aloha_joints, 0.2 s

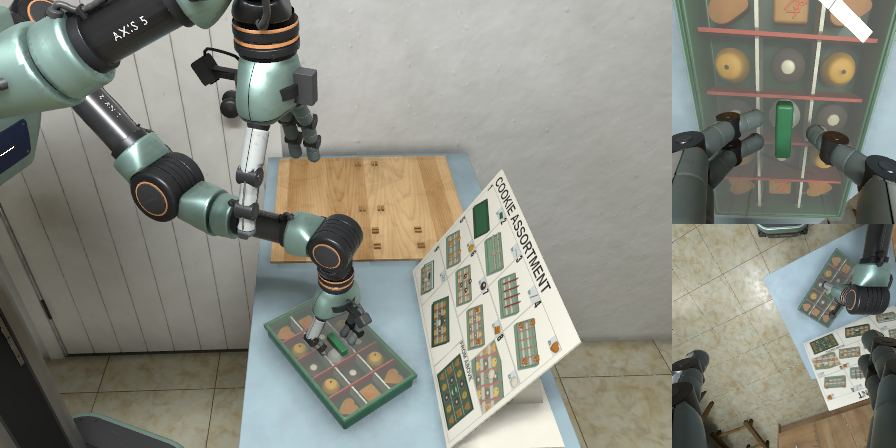R joints 108 -21 10 7 -116 -67, 623 -11 1379, 0 0 -100, 0 100 0, 126, tips 0 -75 146, 12 74 147, -12 74 147. L joints 40 -6 52 -5 -92 60, 618 179 903, 0 0 -100, -56 -83 0, 36, tips 0 28 145, 12 -25 146, -12 -25 146. Torso joints 830. Base. Camera 864 -478 1741, -27 73 -63, 94 35 0
[0.699, -0.108, 0.916, -0.081, -1.612, 1.040, 0.28, 0.000, 0.028, 0.145, 0.012, -0.025, 0.146, -0.012, -0.025, 0.146, 1.889, -0.363, 0.167, 0.123, -2.032, -1.170, 1.00, 0.000, -0.075, 0.146, 0.012, 0.074, 0.147, -0.012, 0.074, 0.147, 0.830, 0.000, 0.000, 0.000]

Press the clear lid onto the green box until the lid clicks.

[0.693, -0.108, 0.954, -0.082, -1.645, 1.037, 0.27, 0.000, 0.024, 0.145, 0.012, -0.023, 0.146, -0.012, -0.023, 0.146, 1.880, -0.363, 0.183, 0.120, -2.040, -1.169, 1.00, 0.000, -0.075, 0.146, 0.012, 0.074, 0.147, -0.012, 0.074, 0.147, 0.830, 0.000, 0.000, 0.000]
